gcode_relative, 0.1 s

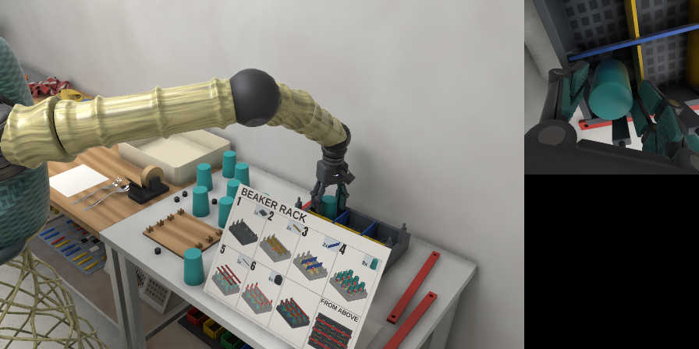R 911 -340 76, 0 0 -100, -96 28 0, 68. Camera -37 -1252 926, 52 69 -50, 81 -59 2

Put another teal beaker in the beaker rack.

G91 G1 X0.3 Y-0.6 Z10.3
